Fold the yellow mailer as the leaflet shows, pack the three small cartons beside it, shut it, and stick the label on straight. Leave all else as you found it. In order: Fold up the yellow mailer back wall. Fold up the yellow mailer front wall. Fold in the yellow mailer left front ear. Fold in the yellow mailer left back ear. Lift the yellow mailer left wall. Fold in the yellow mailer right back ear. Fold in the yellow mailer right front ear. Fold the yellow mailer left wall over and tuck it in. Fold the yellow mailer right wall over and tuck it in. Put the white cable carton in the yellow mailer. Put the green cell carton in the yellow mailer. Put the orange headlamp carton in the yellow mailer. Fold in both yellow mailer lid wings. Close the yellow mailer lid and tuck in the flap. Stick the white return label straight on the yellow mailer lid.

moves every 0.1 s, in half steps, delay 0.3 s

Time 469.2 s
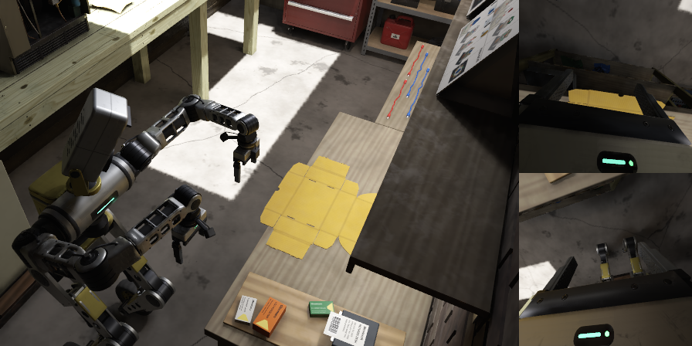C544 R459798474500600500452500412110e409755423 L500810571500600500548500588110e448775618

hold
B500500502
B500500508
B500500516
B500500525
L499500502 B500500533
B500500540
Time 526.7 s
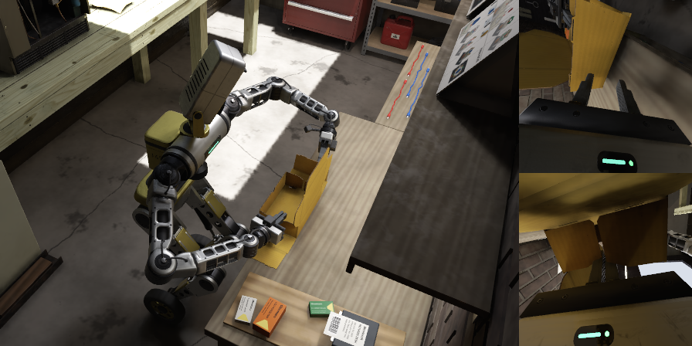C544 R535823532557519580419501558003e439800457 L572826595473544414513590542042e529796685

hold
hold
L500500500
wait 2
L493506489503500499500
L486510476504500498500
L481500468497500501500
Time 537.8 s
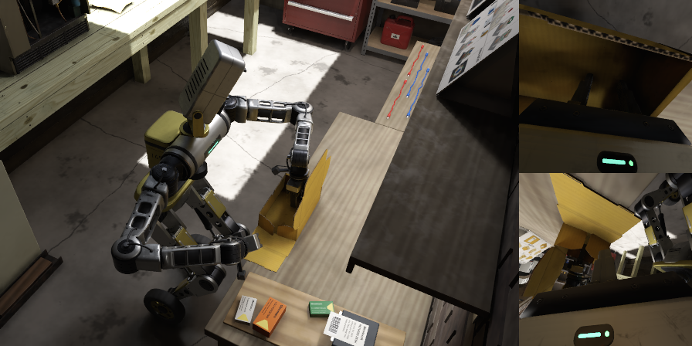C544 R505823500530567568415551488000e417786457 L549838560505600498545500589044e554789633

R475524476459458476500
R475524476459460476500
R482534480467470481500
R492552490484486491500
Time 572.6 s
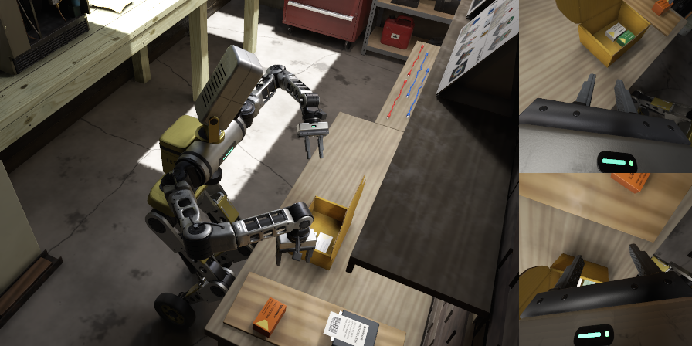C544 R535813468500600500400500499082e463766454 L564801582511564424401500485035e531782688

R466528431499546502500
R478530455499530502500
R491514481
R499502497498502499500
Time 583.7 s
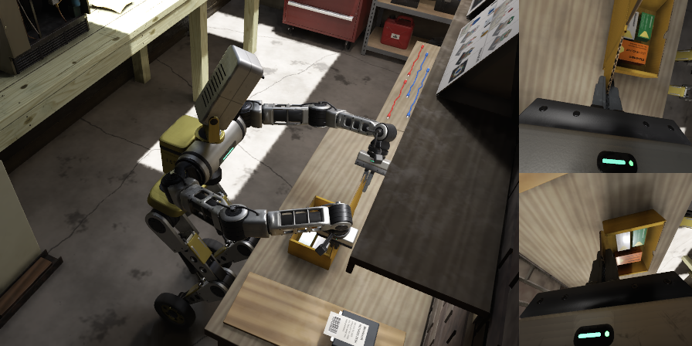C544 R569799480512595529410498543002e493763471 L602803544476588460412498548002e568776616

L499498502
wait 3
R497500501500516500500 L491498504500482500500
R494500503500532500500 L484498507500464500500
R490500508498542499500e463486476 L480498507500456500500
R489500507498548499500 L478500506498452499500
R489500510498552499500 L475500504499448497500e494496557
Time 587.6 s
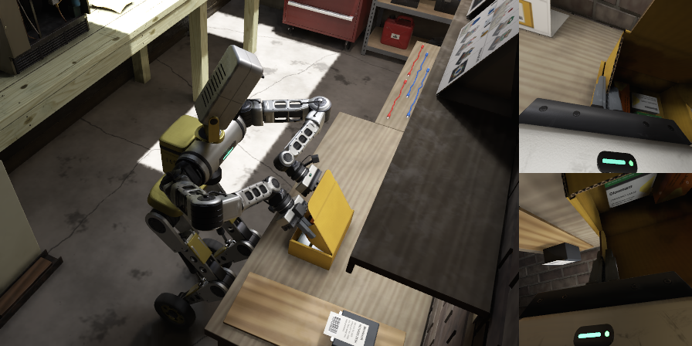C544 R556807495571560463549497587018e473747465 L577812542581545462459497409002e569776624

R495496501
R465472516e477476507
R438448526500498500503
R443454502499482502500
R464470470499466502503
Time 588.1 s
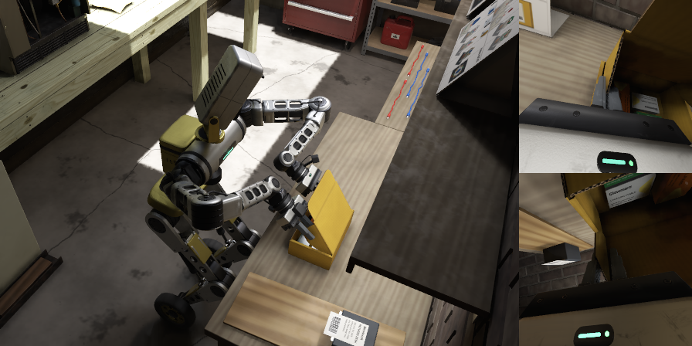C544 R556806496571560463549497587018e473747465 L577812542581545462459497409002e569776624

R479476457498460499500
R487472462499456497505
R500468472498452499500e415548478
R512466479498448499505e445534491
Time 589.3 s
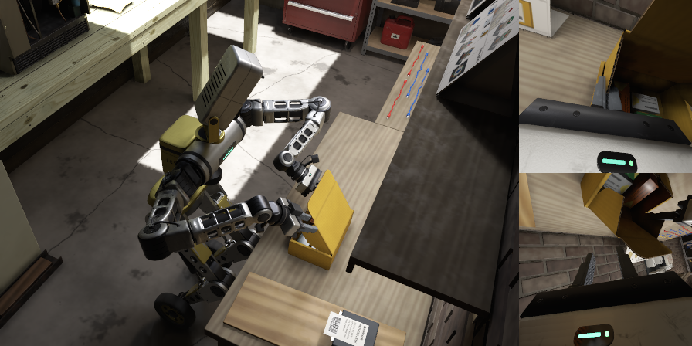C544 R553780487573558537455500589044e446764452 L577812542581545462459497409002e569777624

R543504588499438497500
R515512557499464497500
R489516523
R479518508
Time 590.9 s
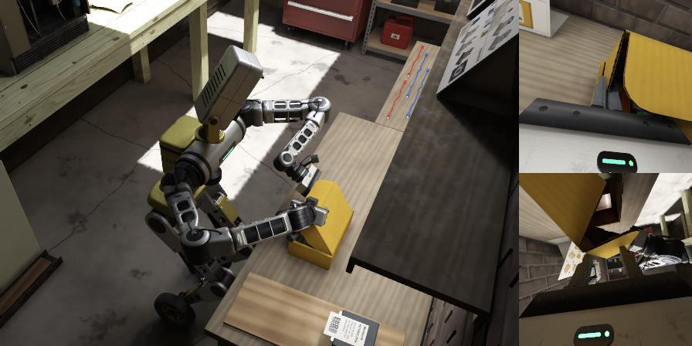C544 R558792512539557573411503545049e468770454 L577812542581545462459497409002e569777624

R509512493501500505513 L502500501500500500514
R506504494512500528500
R502494497519500546508 L494502503
R504488498521502547500 L466506515
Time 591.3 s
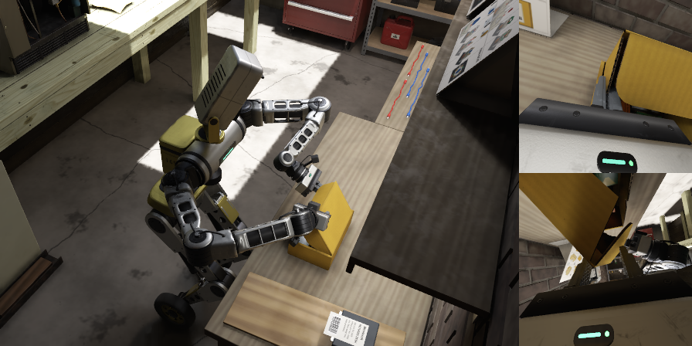C544 R560795512539557573411503545049e469772454 L577812542581545462459497409002e569777624

R503488499519502539500 L447510527e498488487
R501494498510500522500 L472506537e498474515
R497502501501500505500 L507502543e496480546
R490510506495500493500 L529500554
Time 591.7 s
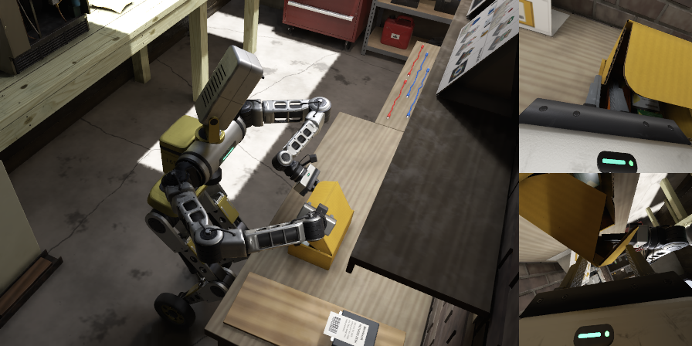C544 R560794511523555580414473543070e477771458 L574813544581545462459497409016e569777624

R481520509492500486500 L536492553502506501500
R478524510489500480500 L536482533505532503500
R478526510486500476500 L536472510509556505497e446510647
R481524509488500477500e464500486 L535466500509566505500e438510630
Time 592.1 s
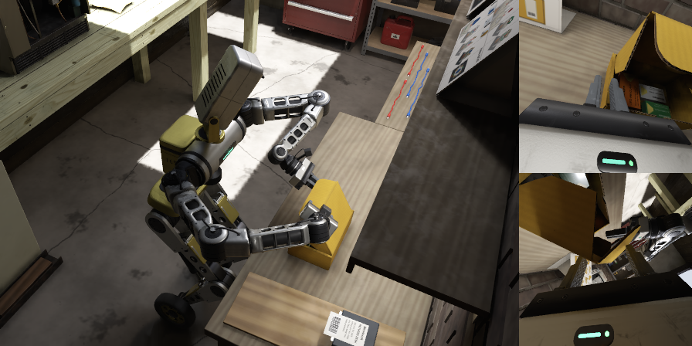C544 R559794512520554582416467542070e476772457 L574813555580545461458497409016e567773639

R484522507491500481500 L534466497509568505500e442492596
R491514504493500489500 L529470494505558503500e460478553
L524476491502546501500e480476518
L521484492503540502500
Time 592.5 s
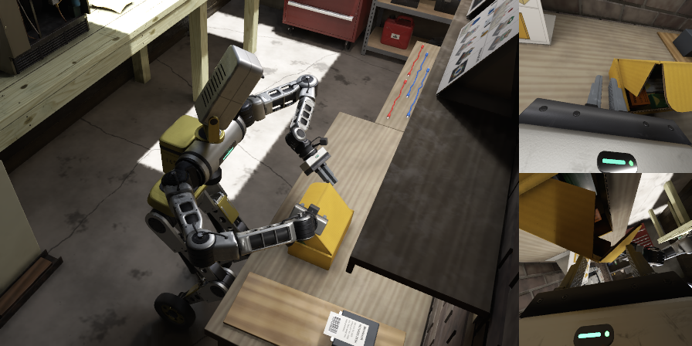C544 R555799514529556577412484545070e469772454 L581808557562550440430500429013e558774662

L521486492504538500497
L522486485505540491500
L524488479507544481500e522516474
L524492475507548476500e530528464
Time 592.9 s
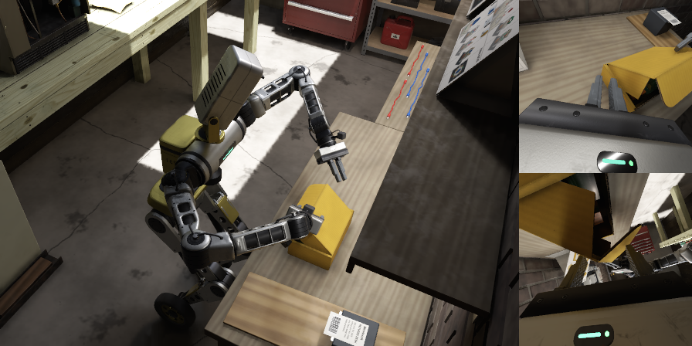C544 R554800514532557576411490545070e467773454 L588803556531554422407500463012e552769668

L526496467508556470500e537526450
L529500459509562466500e540524435
L529502454508562463503e540516419
L528504452509562461500
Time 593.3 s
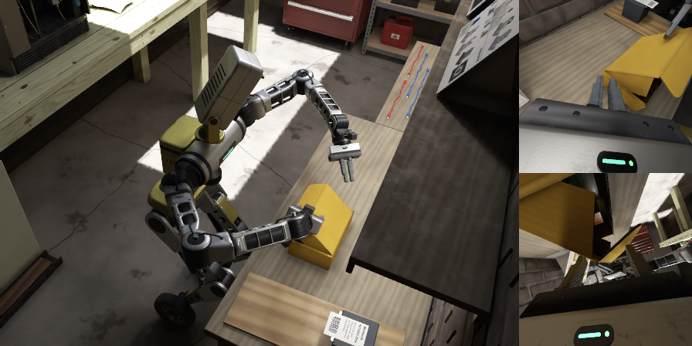C544 R554800514531557576411489545070e467772454 L593800551511556418401515497010e559774660

L522504450509562461495
L515508451508560463494
L506510450505560459500
L495512449505558456500
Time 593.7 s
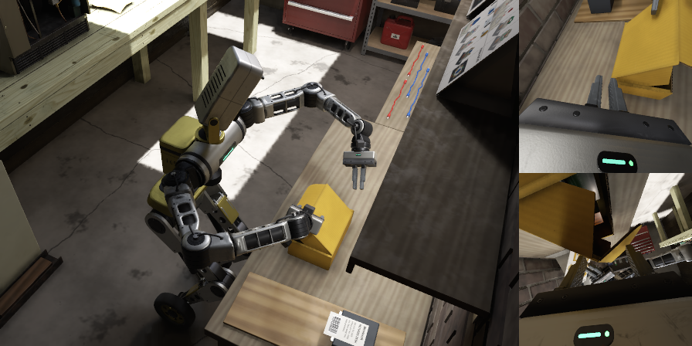C544 R554800514531557576411489545070e467773454 L599801541488561422419540544013e567777640

L486514448505556456500
L479514448503558455500
L475516448503558455495
L473518447503556455500
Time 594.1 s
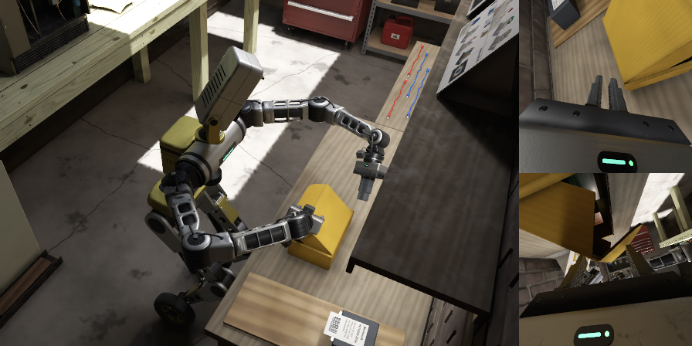C544 R554800514531557576411489545070e467773454 L599803529475571434462556574008e568776619

L474518450502556457500
L472524444503548463500
L463538425503526479500
L460544418
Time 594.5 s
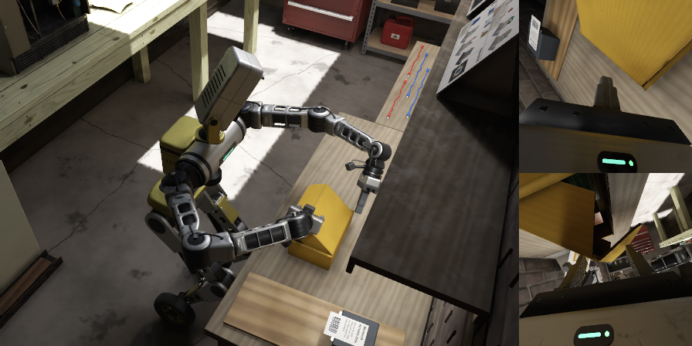C544 R554800514531557576411489545070e467773454 L594806519473580446510558581000e566775606

L474528453
L494508487
L502500501
hold
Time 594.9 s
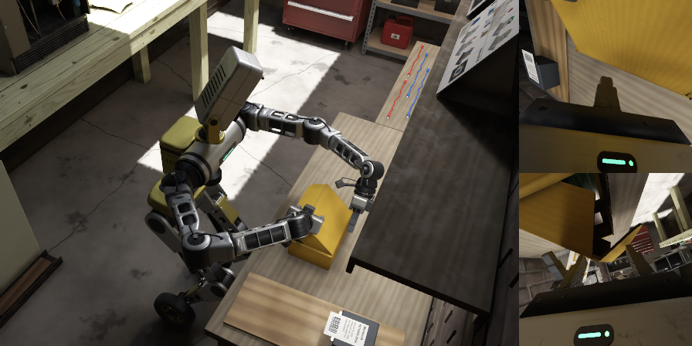C544 R554800514531557576411489545070e467773454 L586815502476585453538552576000e560777588

hold
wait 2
L497520501
L494540503e510514518
L495548501e508516518
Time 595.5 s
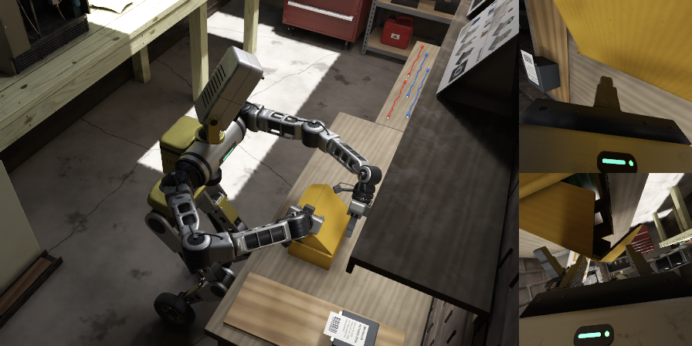C544 R554800514531557576411489545070e467773454 L586815502476585453538553576000e560777588

R500504500499500497496 L497544501
R496512500493500484500 L496528502
R493518500485498470491 L494508503
R497516498484498465500
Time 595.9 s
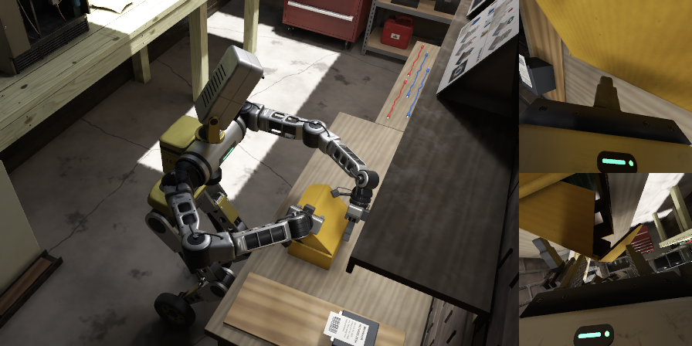C544 R554800514531557576411489545070e467773453 L585823502476585453538553576000e562780591

R504512498483500467492
R507510495483500469500
R507508495485500470490
R510508494485502470492
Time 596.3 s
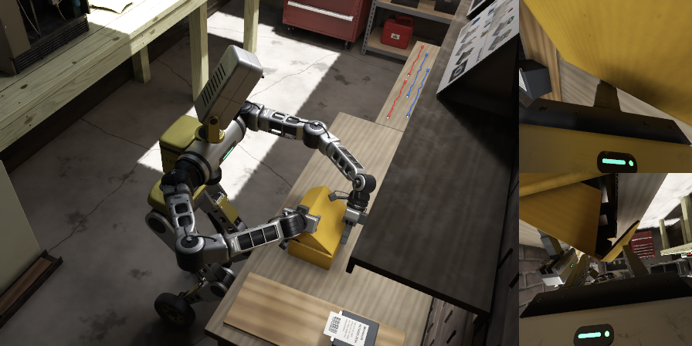C544 R553803514543557570411513544053e461775451 L584825503477585453538553576000e562781592

R510506494486502473500
R507506495491500483500
hold
hold
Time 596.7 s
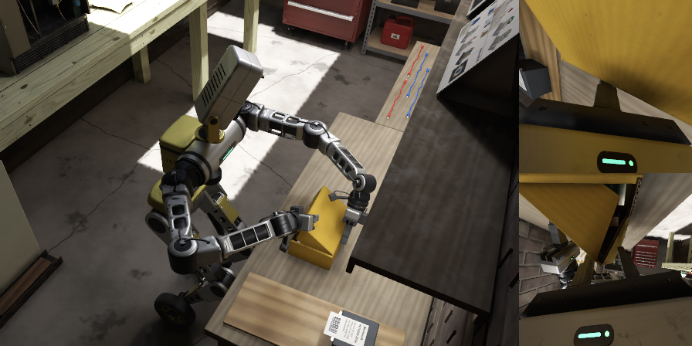C544 R554804514556553564417537541043e457776451 L584825503477585453538553576000e562781592

hold
R504502498
hold
hold
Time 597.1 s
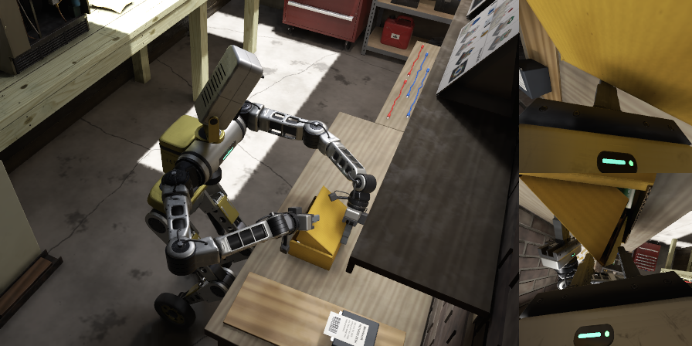C544 R554805514558552563419542540045e456777450 L584825503476585453538553576000e562781592

R500514500494500490500
R497524501491500481500
R495528501490500478500
R495526501489502480500
R497524501490502482500
R499520502492502486511e491494499
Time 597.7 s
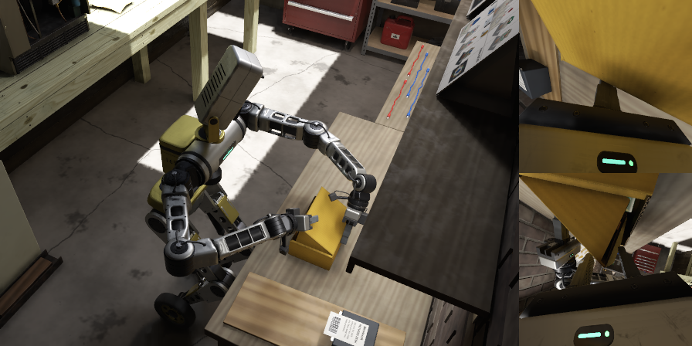C544 R554808514562549561423551538045e453779450 L584825503477585453538553576000e562781592

R497516510499508509500e510476503
R495510516509518533508e522458506
R495508516511522544500
R494510510512522547500
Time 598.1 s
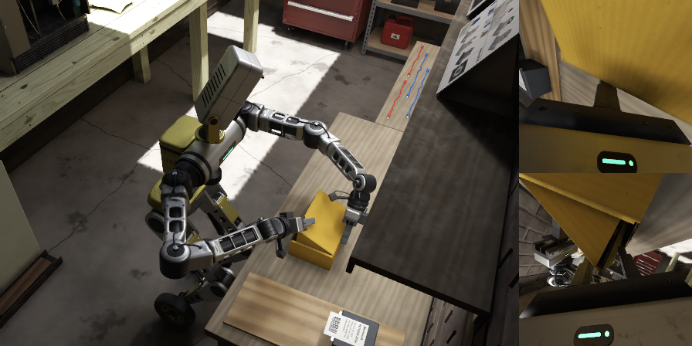C544 R552813515568546557429561535056e452778450 L584825503477585453538553576000e562781592

R496510507512522547500
R498512508512520547500
R498514508511518544500
R498514508511518537500
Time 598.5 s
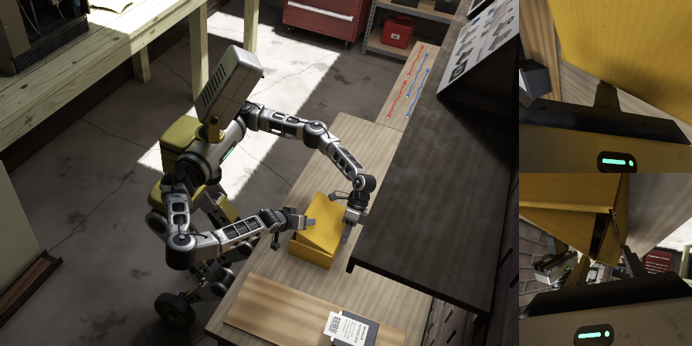C544 R551814518559561552421533552058e459769452 L584825503476585453538553576000e562781592

R496516507508512526500
R497518505504506514500
R498518503500502507500e508498502
R499514502501500503500e505498503
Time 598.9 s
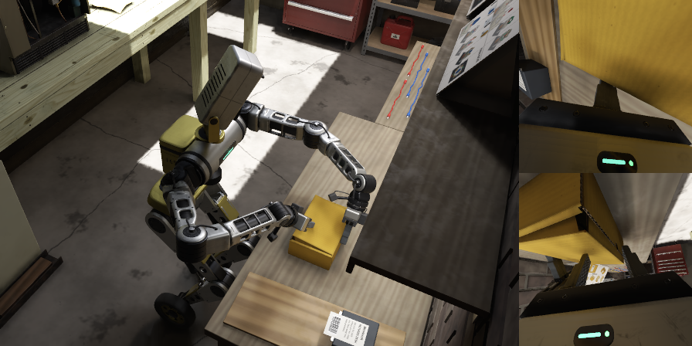C544 R551816519547573550424504564058e465766454 L584825503476585453538553576000e562781592

R499510502
hold
hold
hold
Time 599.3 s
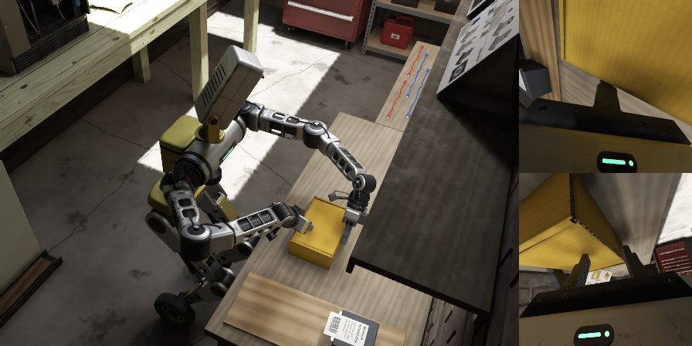C544 R551819520544574550425500566058e466766455 L584825503476585453538553576000e562781592

R495484488 L509496496
R494462471501498503488 L519484499500496500500
R498450441500496500500 L525452524505482507500
R497452417501494498486 L532426556510466515500
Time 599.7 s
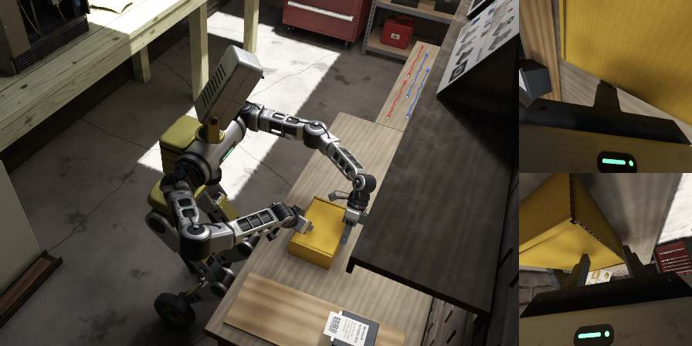C544 R550818519544575550425500566058e465766454 L585825503476585453538553576000e562781591

R497454406501492498500 L527434569513452521500
R499456402500492500489 L515458574517444526500
R499458402499492502500e489496498 L510474578520438530500
R500462409500494500500 L507480578520436530510
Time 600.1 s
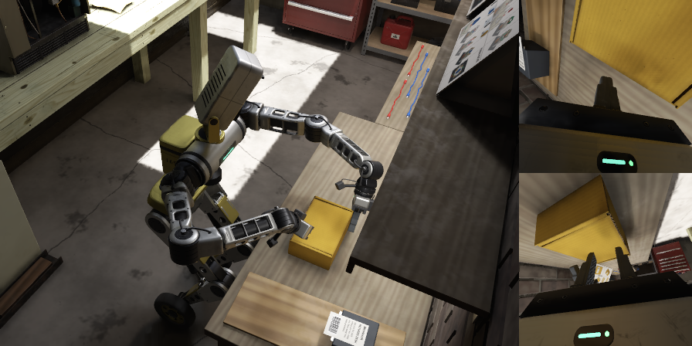C544 R549807502542574552422500562035e457768452 L590812512479586453513550586000e564774599

R499478446500496500500 L506484580520436530506
R501494482 L506484580520436530500
R503500499 L506482580520436530500
L505482582520436530505e493474559
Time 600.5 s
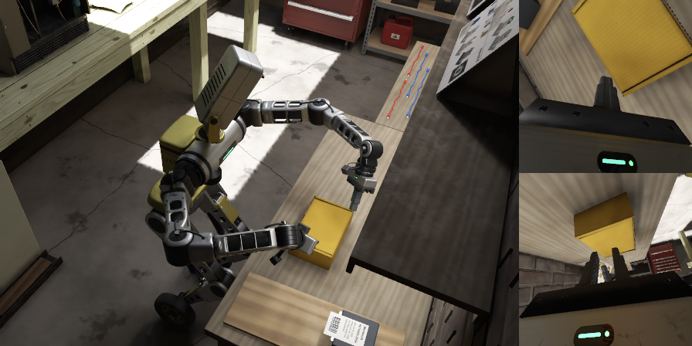C544 R549800484539574555419500559024e456768452 L592807530482588456460534585002e567769616

L506482580520436530500
L505484575518440529500
L503492546512464519500
L501498514
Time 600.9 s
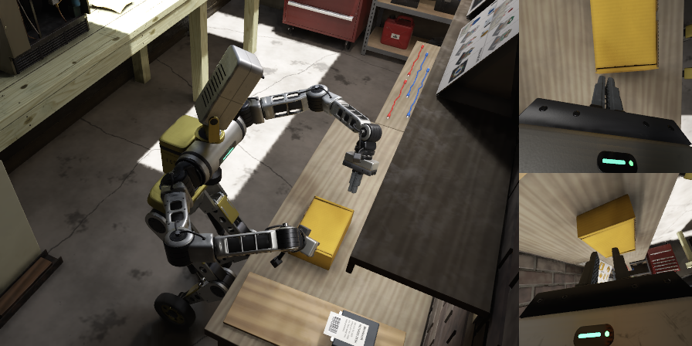C544 R549800484539574554419500558024e456768452 L594803548483590460419510557004e566764631

hold
hold
hold
hold
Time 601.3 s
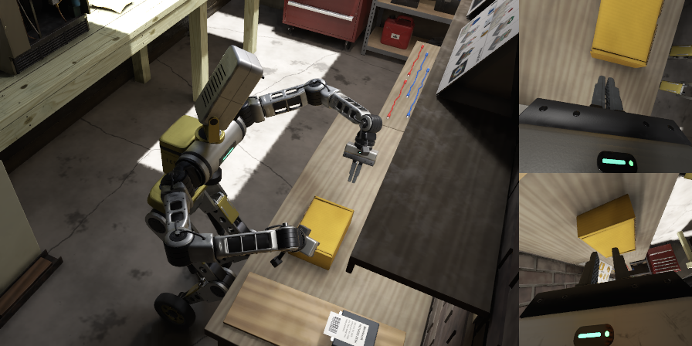C544 R549800484539574554419500559024e456768452 L594802554481591462410500544004e565763634

hold
R501500482517520498500
R501500463537540496500
R499500455544546496500
R502500457543546498500
R504500458543546498500
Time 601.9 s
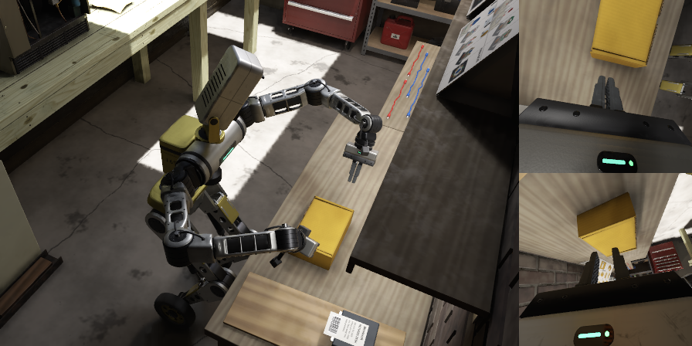C544 R549800481546569556426495567024e451771451 L594802554481591462410500544004e565763634

R502500457543546498500
R500500456541546496500
R500502456541546496500
R502502457544546496500
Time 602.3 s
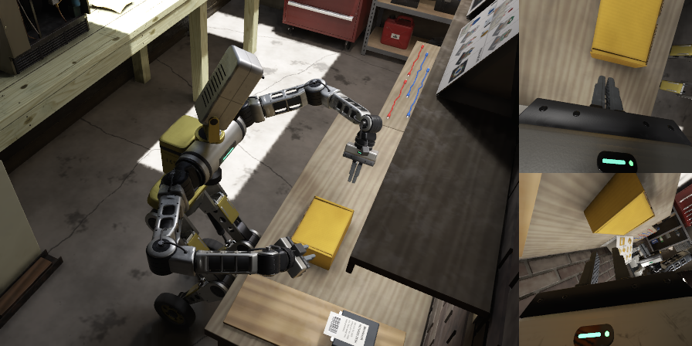C544 R550800471568548556453470583024e440778450 L594802554481591462410500544004e565763634

R502502457542546495500
R502502457541546496500
R502504457543546498500
R502506457543546498500
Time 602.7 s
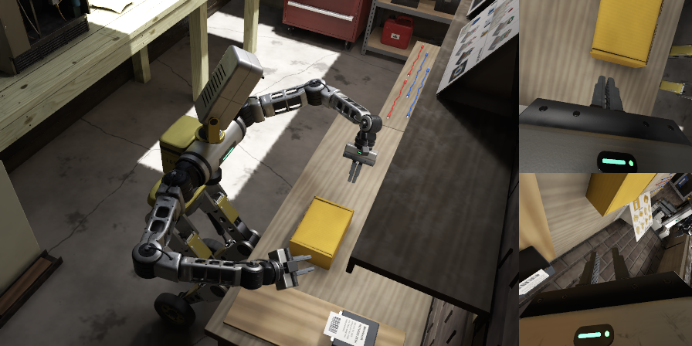C544 R550800462586529541481443580024e430782451 L594802554481591462410500544004e565763634

R502506457541546496500
R502506457541546496500
R502504457541546496500
R503504460541546496500
